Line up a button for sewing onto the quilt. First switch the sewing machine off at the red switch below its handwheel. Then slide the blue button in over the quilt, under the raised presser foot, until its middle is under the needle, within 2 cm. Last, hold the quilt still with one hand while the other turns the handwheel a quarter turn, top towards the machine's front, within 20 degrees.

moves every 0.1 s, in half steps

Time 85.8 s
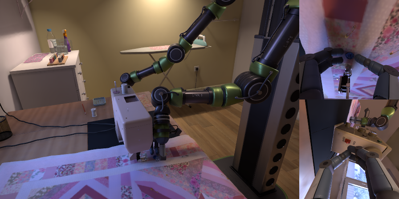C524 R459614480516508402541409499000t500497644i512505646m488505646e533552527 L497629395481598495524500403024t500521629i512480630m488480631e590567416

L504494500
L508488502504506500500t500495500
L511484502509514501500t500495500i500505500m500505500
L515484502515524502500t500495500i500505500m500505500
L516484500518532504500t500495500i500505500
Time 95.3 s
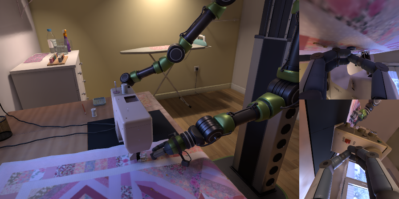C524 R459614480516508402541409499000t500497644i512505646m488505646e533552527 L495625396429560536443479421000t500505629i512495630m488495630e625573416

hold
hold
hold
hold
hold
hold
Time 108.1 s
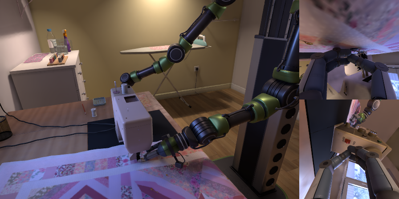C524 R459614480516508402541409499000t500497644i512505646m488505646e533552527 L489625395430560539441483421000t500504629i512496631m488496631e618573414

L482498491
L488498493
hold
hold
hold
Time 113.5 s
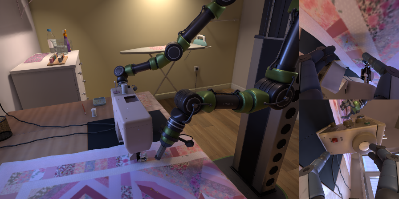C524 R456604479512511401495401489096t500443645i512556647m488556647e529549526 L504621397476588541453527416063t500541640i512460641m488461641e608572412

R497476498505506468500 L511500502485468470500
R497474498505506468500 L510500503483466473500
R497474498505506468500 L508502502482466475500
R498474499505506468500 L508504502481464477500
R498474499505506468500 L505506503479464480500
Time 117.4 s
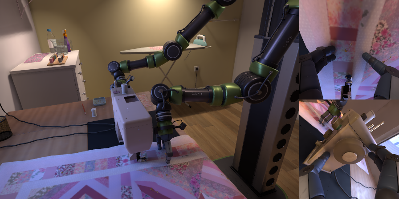C524 R458594466509515402445418483093t500444646i512555647m488555647e527547520 L506627397500600499519499402063t500540640i512460641m488460641e590566416

R500498500t500512500i500488500m500489500 L503504499
Rt500511500i500488500m500489500 L503504499
R501498498t500503500i500499500m500499500
Rt500511499i500493500m500494500 L503504499
Rt500520497i500486499m500487499 Li500500501
Rt500524496i500483498m500483498 Lm500500501
Rt500526496i500480498m500480498 Lt500501500
Ri500479498
hold
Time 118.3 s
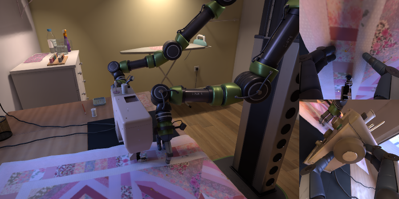C524 R457594466509515402445418483071t500456645i512544647m488543647e526546520 L506628397499600500519500402063t500541640i512461641m488461641e590566416

hold
R504496498498500503500 Lm500499500
R504496498497500510500
R504498498494500517500
R504498498492500525500 L503504499
R504498498489500533500
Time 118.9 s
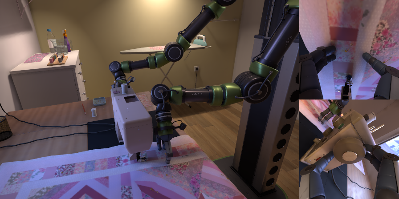C524 R457594466507513401453413485071t500456645i512544647m488543647e529549520 L506628397500600500519500402063t500541640i512461641m488461641e590566416

R504498498488500539500
R504498498486500543500
R504498498486500543500 Lm500498501
R504498498485500544500 Li500499500
R504498498486500546500
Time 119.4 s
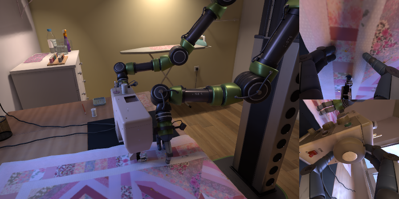C524 R457594466505506400478403493071t500456645i512544647m488543647e535554521 L506628397500600500519500402063t500541640i512461641m488461641e590566416

R504498498486500546500
R504498498485502544500
R504498498485502544500 Lt500499500
R504498498485500544500
R504498498487500544500 Li500499501
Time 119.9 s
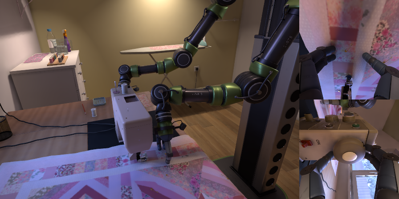C524 R457594466504497400513401504071t500456645i512544647m488543647e541559522 L506628397499600500519500402063t500541640i512460641m488461641e590566416

R504498498487500544500
R504498498486500543500 Li500499501
R504498498485500544500 Lm500498500
R504498498485500544500
R504498498486500546500 Lt500501500
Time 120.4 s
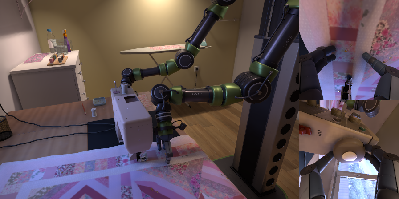C524 R457594466506489401542410513071t500455645i512544647m488543647e544560522 L506628397500600500519500402063t500541640i512460641m488460641e590566416

R504498498486500546500 L503504499
R504498498485500544500
R504498498486500543500
R504498498486500543500
R504498498487500541500
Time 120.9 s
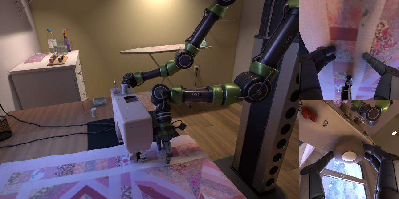C524 R457594466510483402565427520071t500455645i512543647m488543647e544560523 L506628397500600500519500402063t500541640i512460641m488460641e590566416

R504498498489500538500
R504498498491500527500 Li500498500
R504498498493500519500 Lm500498501
Lt500500501
hold
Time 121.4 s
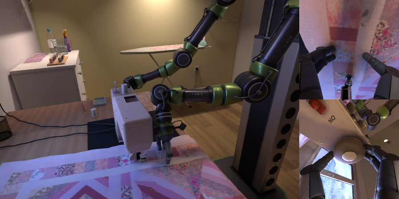C524 R457594466514479403578442524071t500455645i512543647m488543647e542559523 L506628397500600500519500402063t500541640i512460641m488460641e590566416

hold
Li500499501
hold
Lt500501500
Rt500514499i500490499m500491499
Rt500501500i500500501m500500501 Lt500501499
Rt500499500i500502500m500501500
Rt500498500i500503500m500503500
Rt500497500i500504500m500504500
R504498498t500493500i500508500m500508500
Rt500487500i500515500m500512500
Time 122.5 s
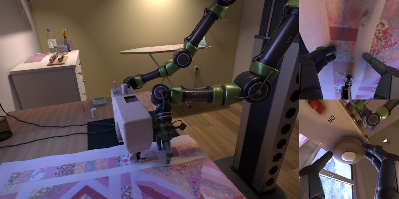C524 R457594466514478403578442524081t500450645i512548647m488548647e541558523 L506628397499600500519500402064t500541639i512460641m488460641e590566416

Rt500490500i500515499
Rt500495500i500507499m500506499
Ri500500499 Lm500498500
Ri500497500
Lt500500501
R501498503 L503502499
R500498507 L503498499
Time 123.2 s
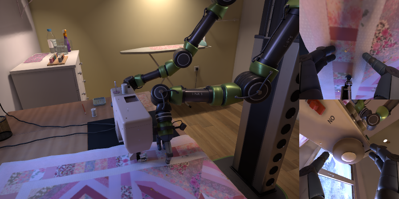C524 R457594466514478403578442524100t500441645i512558646m488557646e541559523 L506628397499600500519500402063t500541640i512460641m488460641e590566416

R497498517 L504490500
R494498529 L507478500i500499500
R494496545 L515462502
R493492561 L528444503i500501500m500501500
R496490572 L544432505
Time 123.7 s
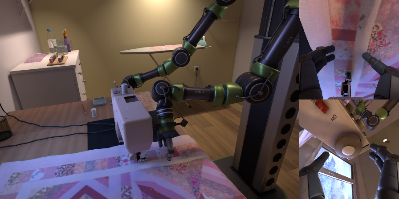C524 R456594471514478403578442524100t500441645i512558646m488557646e539557525 L508624397500600499519499402065t500541640i512459641m488459641e592567416

R496486580 L554426507
R497488573 L552434506m500501500
R500490558 L542448504
R500492538 L527466502
hold
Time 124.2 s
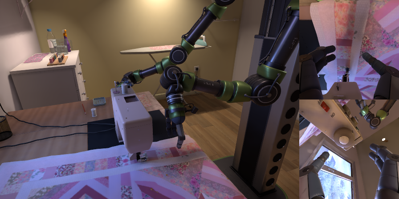C524 R455592486514478403578442524100t500441645i512558646m488557646e537555531 L517611399499600499519499402064t500541640i512460641m488460641e599570416

L507492500
hold
R503498499
hold
hold
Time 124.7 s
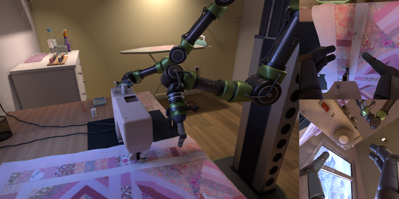C524 R455592487514478403578442524100t500441645i512558646m488557646e537555532 L518609399500600499519499402064t500541640i512460641m488460641e600570416

hold
hold
hold
hold
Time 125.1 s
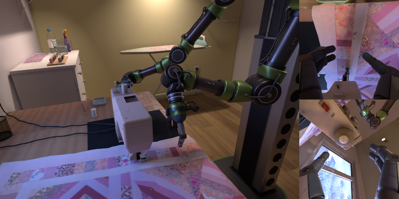C524 R455592487514478403578442524100t500441645i512558646m488557646e537555532 L518609399500600499519499402064t500541640i512460641m488460641e600570416

hold
hold
hold
hold
hold
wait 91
done
